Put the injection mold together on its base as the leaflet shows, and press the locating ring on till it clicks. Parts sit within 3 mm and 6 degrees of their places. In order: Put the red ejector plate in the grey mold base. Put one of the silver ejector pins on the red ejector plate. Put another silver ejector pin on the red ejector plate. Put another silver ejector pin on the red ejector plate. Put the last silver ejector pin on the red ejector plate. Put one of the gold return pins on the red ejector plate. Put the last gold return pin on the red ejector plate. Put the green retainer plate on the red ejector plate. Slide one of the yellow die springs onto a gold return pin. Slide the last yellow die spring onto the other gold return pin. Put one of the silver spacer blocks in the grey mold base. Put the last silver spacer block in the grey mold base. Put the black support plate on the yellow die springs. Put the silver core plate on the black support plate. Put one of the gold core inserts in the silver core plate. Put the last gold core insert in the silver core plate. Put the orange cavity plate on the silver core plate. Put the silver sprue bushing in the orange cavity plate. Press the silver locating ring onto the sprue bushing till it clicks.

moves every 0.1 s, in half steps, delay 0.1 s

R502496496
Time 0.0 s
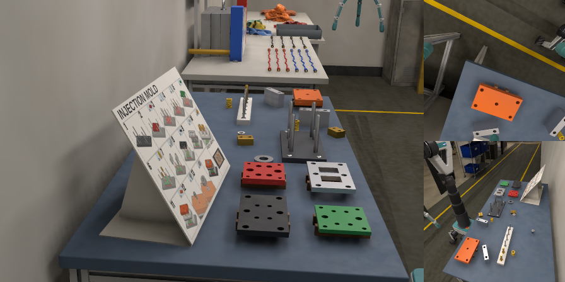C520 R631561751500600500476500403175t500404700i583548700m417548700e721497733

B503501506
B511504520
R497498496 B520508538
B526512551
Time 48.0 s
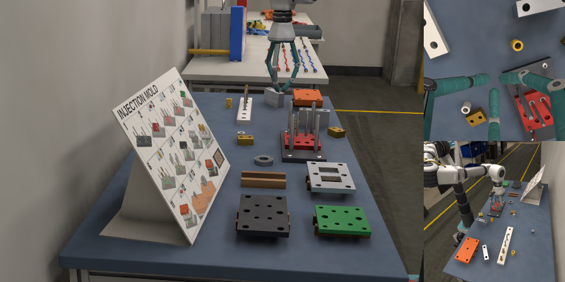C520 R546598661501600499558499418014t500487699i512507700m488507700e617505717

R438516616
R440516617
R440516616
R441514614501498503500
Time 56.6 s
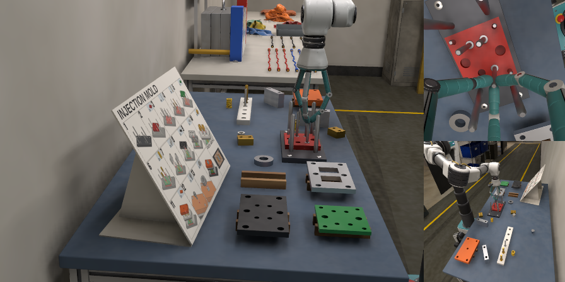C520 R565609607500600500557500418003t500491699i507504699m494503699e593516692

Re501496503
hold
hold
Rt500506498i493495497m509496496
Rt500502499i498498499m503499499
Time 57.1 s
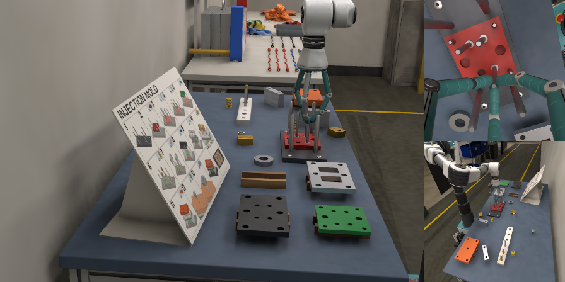C520 R565609607500600500557500418003t500491699i507504699m494503699e592515692

Rt500499500i501500500m499500500
Rt500499500i501501500m499500500
Rt500498500i501501500m498501500
Rt500498500i501501500m498501500
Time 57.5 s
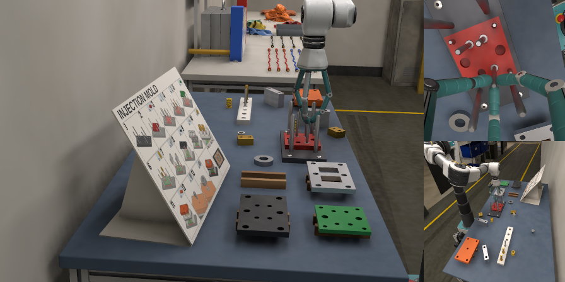C520 R565609607500600500557500418007t500490699i509505699m492504699e592515692

hold
Ri502501500m498502500
Rt500499500m498502500
Ri502501500
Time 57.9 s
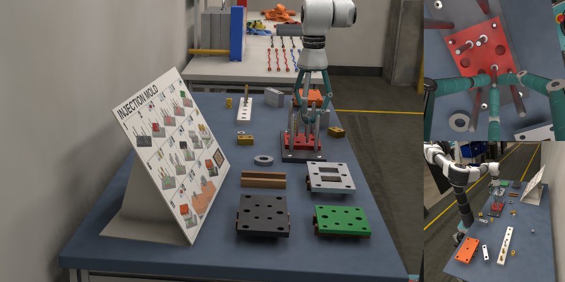C520 R565609607500600500557500418011t500488699i510506699m490506699e592515692

hold
Rt500499501
hold
Rm499500500
hold
R503486499
R503464499
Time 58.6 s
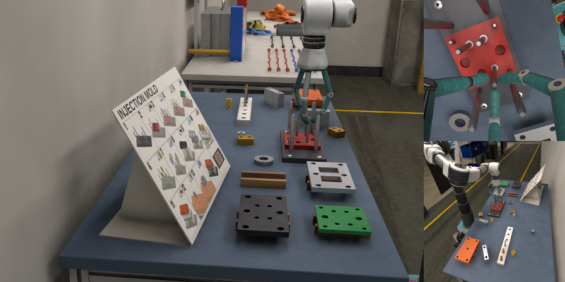C520 R565609607500600500557500418015t500486700i512507699m488507699e592515692

R497438510
R489422530
R479422559
R469438587500498500500e546454564
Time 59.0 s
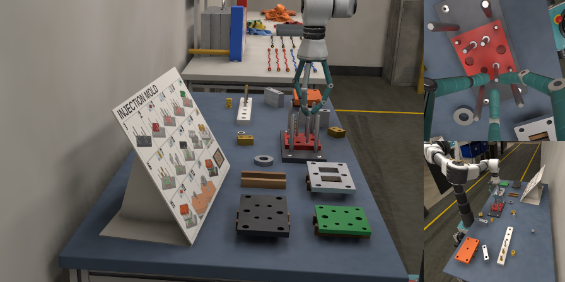C520 R563599610500600500557500418015t500486700i512507699m488507699e595509696

R462460609e559464573
R456478621e564476571
R454492625e564486564
R453504626e564490560
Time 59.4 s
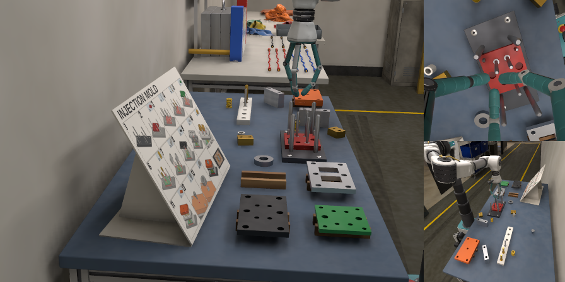C520 R557592629500600500558500418015t500486700i512507699m488507699e605504707

R453512626e558494550
R455516627
R456516626500498500500
R454518625
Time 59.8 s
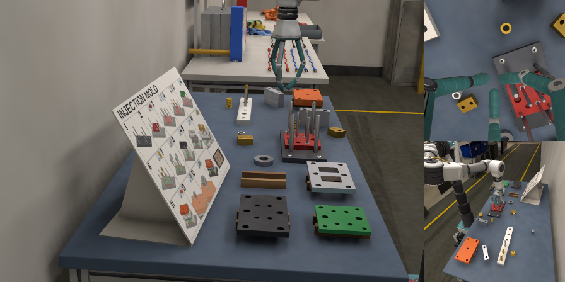C520 R549595650500600500558500418015t500486700i512507699m488507699e614504715

R454516625
R453518626
R456518626e522502514
R455518627e513500509
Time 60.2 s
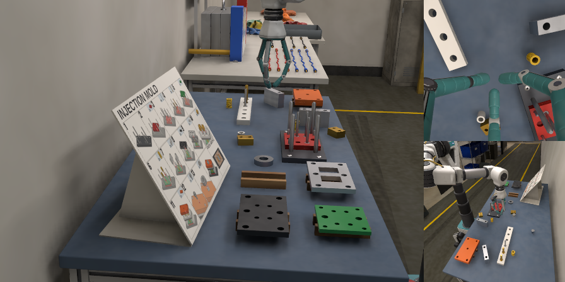C520 R541598672501600499558499419015t500486700i512507699m488507699e619504718

R453516626e509502505
R453516626e496504498
R455516623502498501500
R456516621
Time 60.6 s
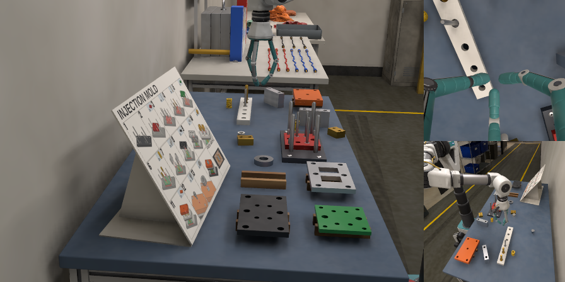C520 R534602694501600499558499419015t500486700i512507699m488507699e619505718

R462514609
R468510589
R480506560
R491502531
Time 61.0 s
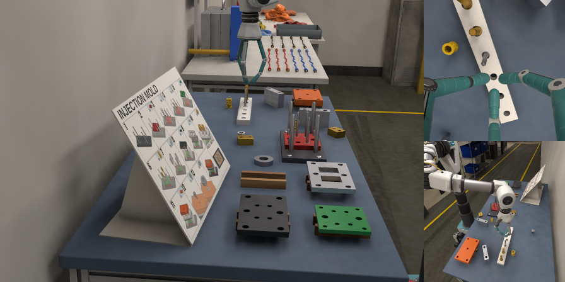C520 R527604712501600499559499419015t500486700i512507699m488507699e616506716

hold
hold
hold
R502510496
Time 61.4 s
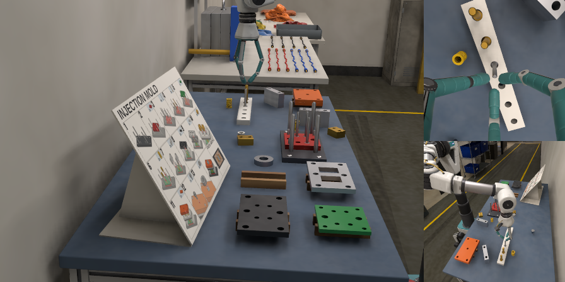C520 R526605715501600500559499419015t500486700i512507699m488507699e615507716

R503522495501500503500
R503534495
R505534496
R504532497
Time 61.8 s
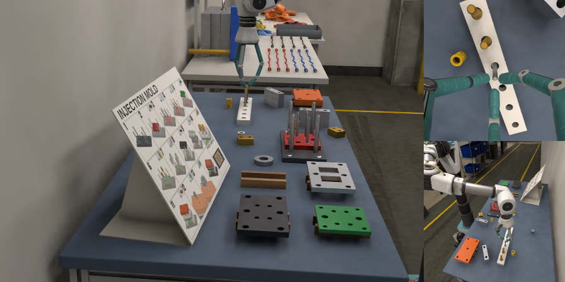C520 R526610715500600500559500419015t500486700i512507699m488507699e615509715

R504526497e487510491
R504518497
hold
hold
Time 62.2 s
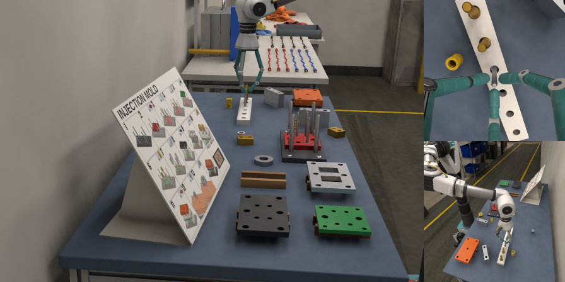C520 R526614715500600500559500419015t500486700i512507699m488507699e614510715

hold
Rt500504500i499499501m502499501
Rt500506500i497498501m504498501
Rt500506500i496498500m504498500
Rt500506500i495497500m506497500
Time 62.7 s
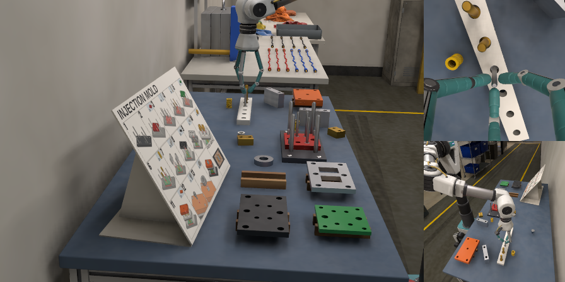C520 R526614714500600500559500419009t500491700i510506700m490506700e614510715

Rt500506500i495497500m506497500
Rt500502499i498499499m503498499
Rt500506497i492495496m507495496
Rt500510495i487492493m512492493
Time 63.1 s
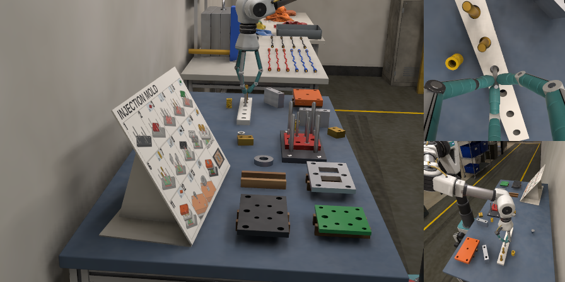C520 R526614714500600500559500419005t500493700i509505700m492505701e614510715

Ri486492494m513493494
hold
Ri487493495
hold
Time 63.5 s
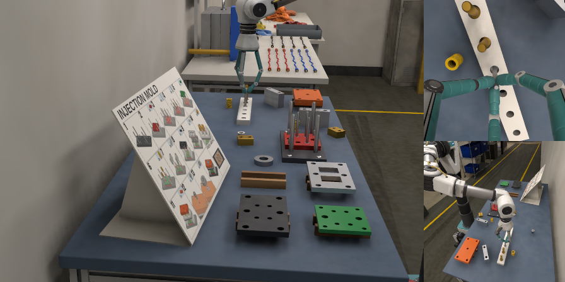C520 R526614714500600500559500419003t500494699i508504699m493504700e614510715

hold
R501478498
R502458496
R501434485500498500500
R501424467500494500500
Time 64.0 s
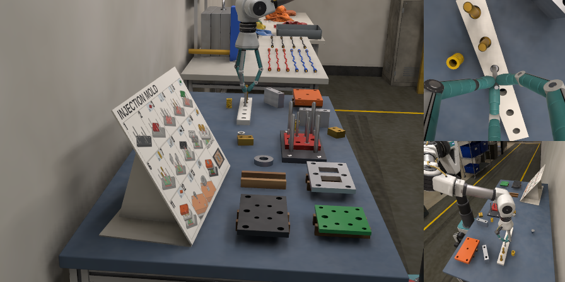C520 R526610714500600500559500420003t500495699i508504699m493504700e615508716

R500440430500488500500
R497462397500484500500t500508497i486494494e483488489
R497484370501480498500e473494479
R499490358501478498500e468498475
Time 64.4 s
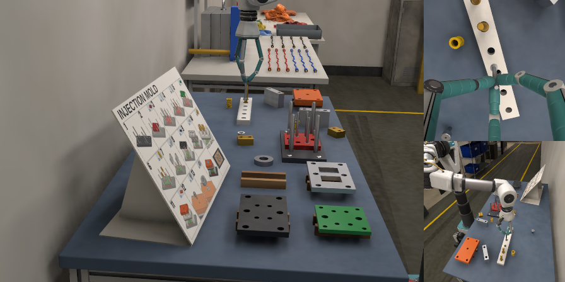C520 R525602703499600500565500424003t500495699i508505699m493504700e614505715

R505494354501476498500e463502472
R512494351498476499500e465502471
R518492352498474499500e467502472
R524492353498474499500e466502469
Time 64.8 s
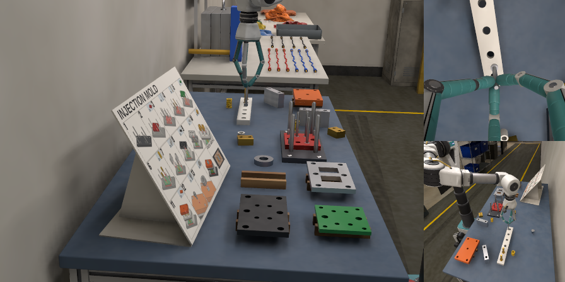C520 R525601678500600500575500433003t500494699i508505699m492504700e608505710

R534494356500474500500e466506469
R541494359500476500500e468504470
R551494362498474499500e472506472
R561492365498474499500i487494495m514494494e474506473
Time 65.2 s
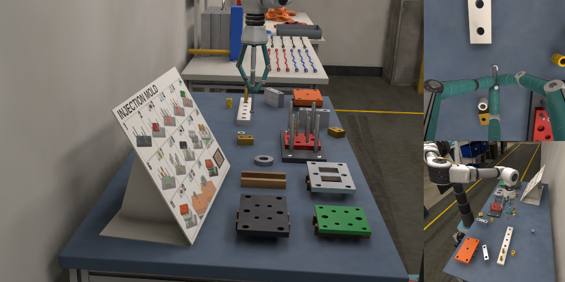C520 R530600654500600500584500445003t500494699i508505699m492504700e602505705

R570492369498474499500e475504474
R576494370500476500500e474506471
R580494375500476500500e472504467
R585494379498476499500
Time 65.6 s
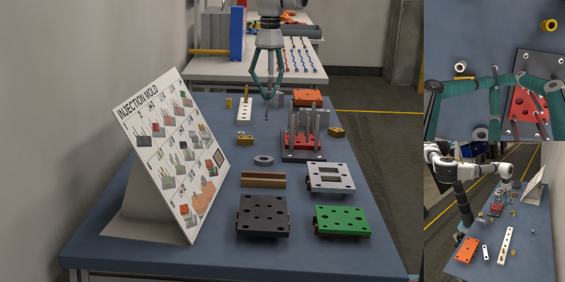C520 R541599632500600500591500458003t500495699i508505699m493504699e597506700

R585494387498476499500
R583496396498478499500
R566512419500484500500
R546528445500488500500
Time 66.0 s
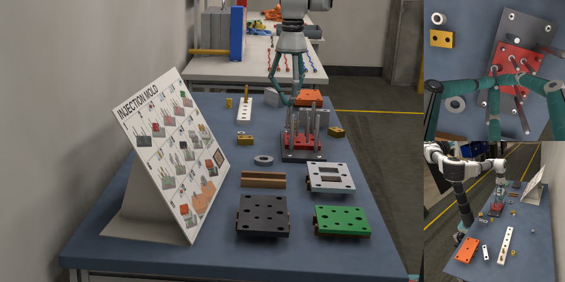C520 R554599613500600500596500471003t500495699i508505699m493504699e592508693

R525526470
hold
R505504496
hold
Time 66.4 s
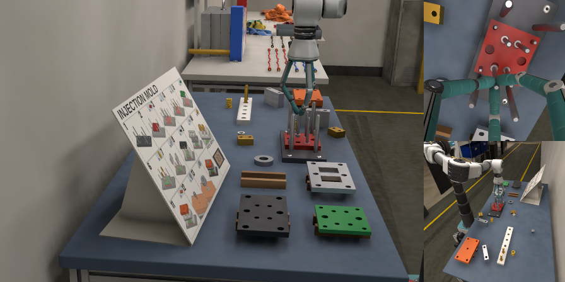C520 R558603608500600500597500474003t500495699i508505699m493504699e591510691

hold
hold
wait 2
R504502497
R504506497
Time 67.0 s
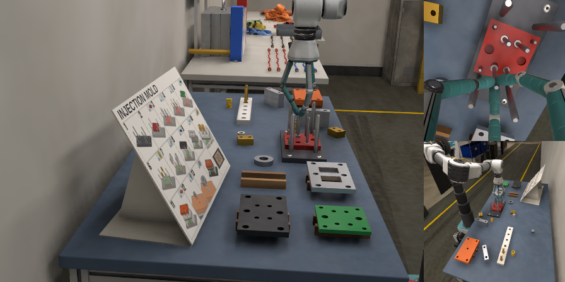C520 R558603608500600500597500474003t500495699i508505699m493504699e591510691

R505510496
R502510496t500507497i486495494m514495494
R502510496
R502508496
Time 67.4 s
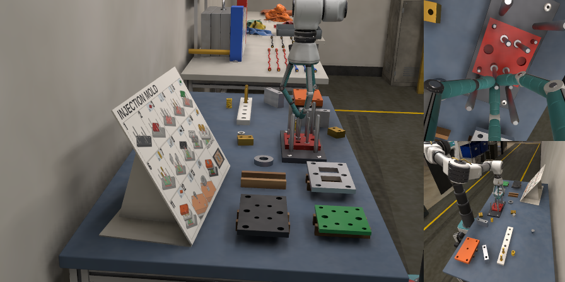C520 R559605608500600500597500474003t500495699i508505699m493505699e591511691

R502506496
R502504496
R503504499
R503504499
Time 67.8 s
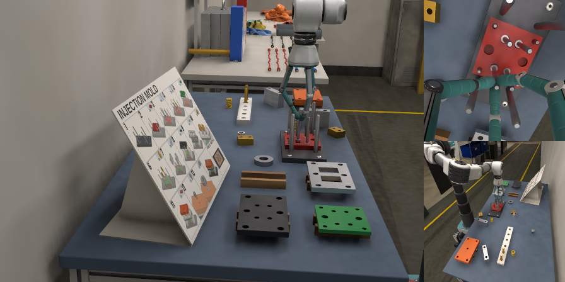C520 R558607608500600500597500475003t500495699i508505699m493505699e591512691

R503508499
R502508496
R502506496
hold
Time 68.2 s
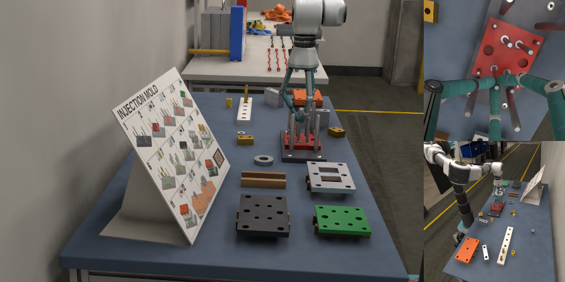C520 R559608608500600500597500474003t500495699i508505699m493505699e591513690

R503500499
Rt500506498i486493494
hold
hold
Rt500503499i493497497m507497497
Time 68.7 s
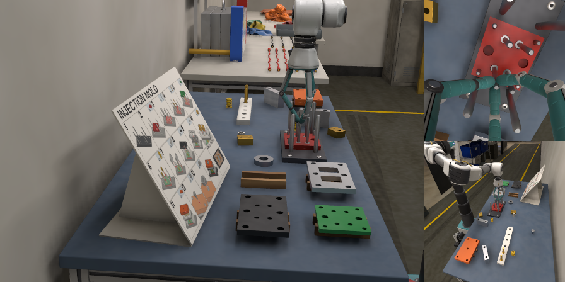C520 R559609608500600500597500474003t500494699i508505699m493505699e591513691

Rt500501500i500501500m500500501
Rt500499500i501501500m499501500
Rt500498500i501501500m499501500
Rt500498500i501501500m499501500
Rt500497500i502501500m498501500
Rt500497500i503501500m497501500
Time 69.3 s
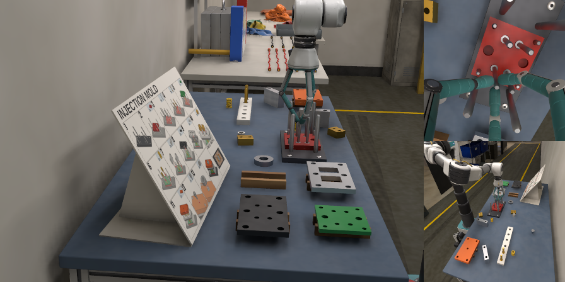C520 R559609608500600500597500474008t500492699i510507699m491506700e591513691

Rt500496500i501500500
Rt500497500
Rt500497500
hold
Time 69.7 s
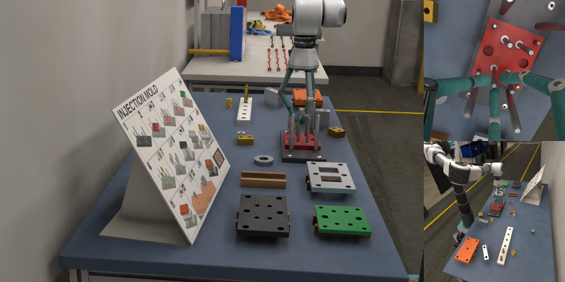C520 R559609608500600500597500474014t500487699i512507699m488507700e591513691

hold
hold
R501474498t500497500i503501500m497501500
R502452501502502501500
R495426518502504501500e509454522
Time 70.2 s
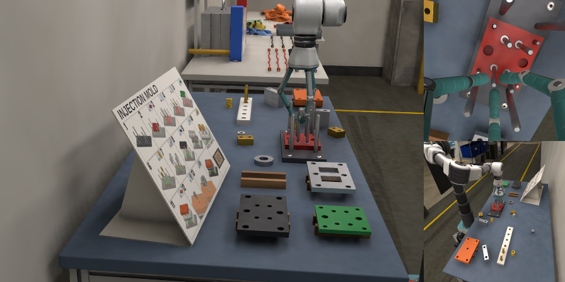C520 R558605608500600500597500474019t500484699i514508699m486508700e591512691

R490420542500508500500
R479428575500512500500
R475450602500516500500
R469470617501520498500
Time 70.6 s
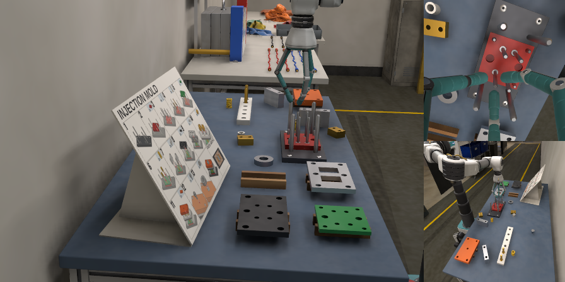C520 R556594619500600500595500469021t500483699i514508699m485508700e597504699

R467484625501522498500
R465498628501522498500
R465508628500520500500e561494556
R465514628502520501500e559498551
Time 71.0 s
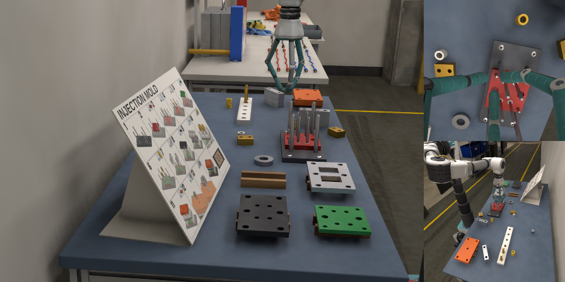C520 R550593640501600499590499457021t500483699i514508699m485508700e607503710

R466516627502520501500e554496544
R466518627502522501500
R466520627502522501500
R466520627502522501500
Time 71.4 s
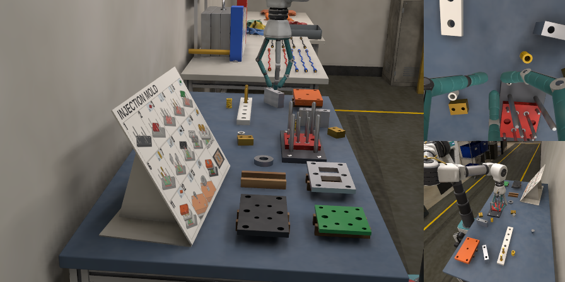C520 R544596662500600500584499446021t500483699i514508699m485508700e616503716

R466520627500520500500
R466518627500520500500
R465518628502520501500e517500511
R465518628502522501500
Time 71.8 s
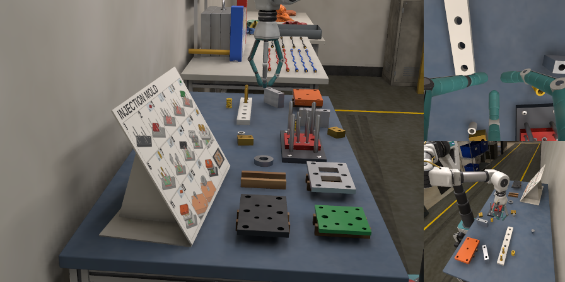C520 R539600684501600499577499436021t500483699i514508699m485508700e620504719

R466518627502522501500
R466516627501522503500
R464516626501520503500
R465518624502520501500
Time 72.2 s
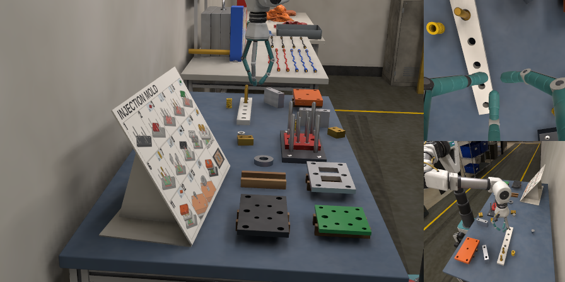C520 R533604706500600499568499427021t500483699i514508699m485508700e621505719

R468516619502520501500e470512480
R474514599502518501500
R481508576502514501500
R491504545
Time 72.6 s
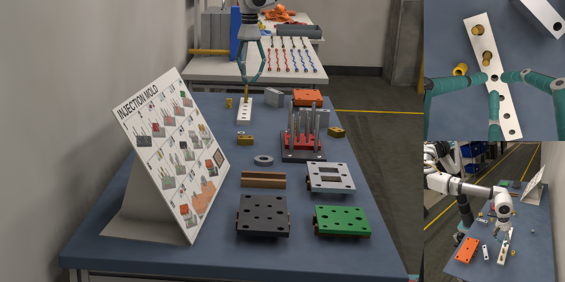C520 R528607725501600499560499420021t500483699i514508699m485508700e616507716

hold
hold
hold
hold
R504508497
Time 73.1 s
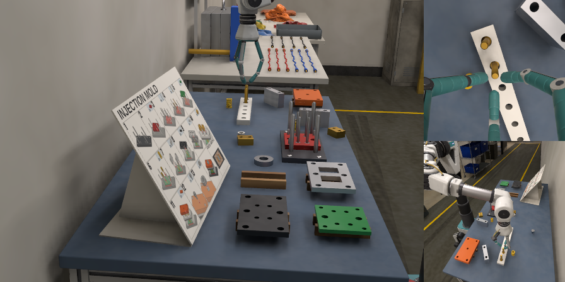C520 R527607727501600499559499419021t500483699i514508699m485508700e615507716

R505522496502500501500
R505532496
R505534496
R504532497
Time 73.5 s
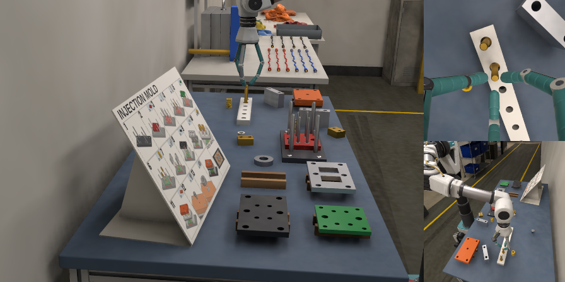C520 R527611727500600500559500419021t500483699i514508699m485508700e615509715

R504526497
R504518497
hold
hold
